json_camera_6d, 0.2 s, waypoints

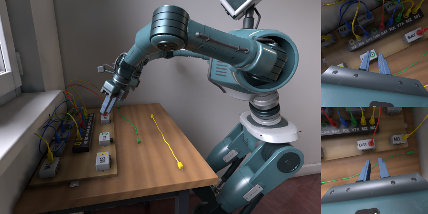R -187 -48 1026, -46 80 37, -24 -52 82, 23. L -211 11 831, -48 82 30, 39 -11 91, 23. Base. Camera 1155, 0 -95 -30
{"right": {"position": [-0.187, -0.048, 1.026], "rotation": [-0.852, -0.288, -0.437, -0.244, -0.519, 0.819], "gripper": 0.023}, "left": {"position": [-0.211, 0.011, 0.831], "rotation": [-0.785, -0.556, 0.272, 0.392, -0.106, 0.914], "gripper": 0.023}, "base": [0.000, 0.000, 0.000]}

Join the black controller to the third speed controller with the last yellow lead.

{"right": {"position": [-0.170, -0.053, 1.031], "rotation": [-0.832, -0.156, -0.533, -0.377, -0.546, 0.748], "gripper": 0.023}, "left": {"position": [-0.179, 0.012, 0.813], "rotation": [-0.782, -0.483, 0.393, 0.478, -0.062, 0.876], "gripper": 0.023}, "base": [0.000, 0.000, 0.000]}
